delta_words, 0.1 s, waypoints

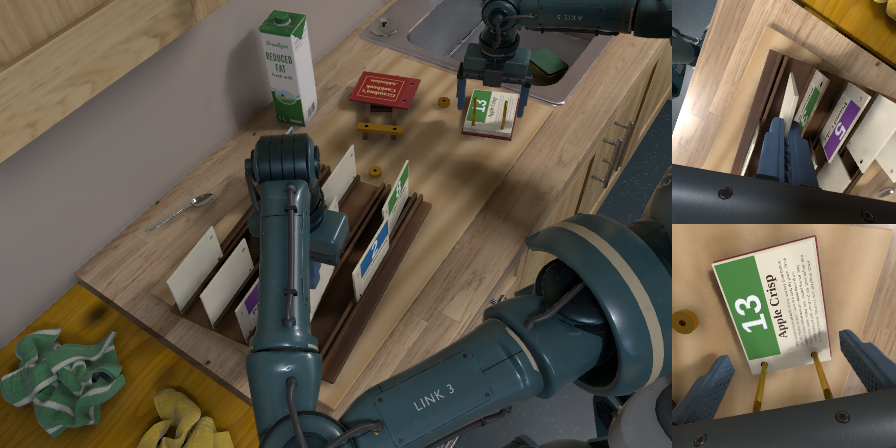R 227 817 971, -1 100 -1, 96 0 -29, 101. L -94 682 493, 0 100 1, -94 -1 34, 2. Base. Camera 878, -6 76 65, 100 8 0

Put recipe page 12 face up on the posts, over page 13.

R left 2 up 34 near 4 tipaway 0 L up 5 cw 13 close 2 B500500500
